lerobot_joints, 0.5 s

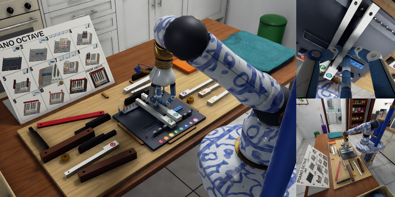R joints -68 48 -79 122 60 66 47, 430 78 74, -1 10 -99, 1 -99 -10, 12, tips 0 -16 147, 9 8 145, -10 8 145. Torso joints 477. Base. Camera -248 689 765, 62 -51 -59, -64 -76 -2
{"j1.pos": -67.8, "j2.pos": 47.7, "j3.pos": -79.0, "j4.pos": 121.7, "j5.pos": 60.0, "j6.pos": 66.1, "j7.pos": 46.9, "grip.pos": 8, "thumb_x.pos": 0.0, "thumb_y.pos": -16.2, "thumb_z.pos": 147.2, "index_x.pos": 9.5, "index_y.pos": 7.9, "index_z.pos": 145.3, "middle_x.pos": -10.0, "middle_y.pos": 8.0, "middle_z.pos": 144.8, "t1.pos": 477.3, "forward.pos": 0.0, "left.pos": 0.0, "turn_left.pos": 0.0}

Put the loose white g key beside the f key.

{"j1.pos": -67.0, "j2.pos": 48.2, "j3.pos": -77.7, "j4.pos": 121.8, "j5.pos": 61.0, "j6.pos": 65.3, "j7.pos": 46.4, "grip.pos": 0, "thumb_x.pos": 0.0, "thumb_y.pos": -8.5, "thumb_z.pos": 143.3, "index_x.pos": 4.9, "index_y.pos": 2.5, "index_z.pos": 142.4, "middle_x.pos": -6.3, "middle_y.pos": 3.6, "middle_z.pos": 142.4, "t1.pos": 477.3, "forward.pos": 0.0, "left.pos": -0.2, "turn_left.pos": 0.0}
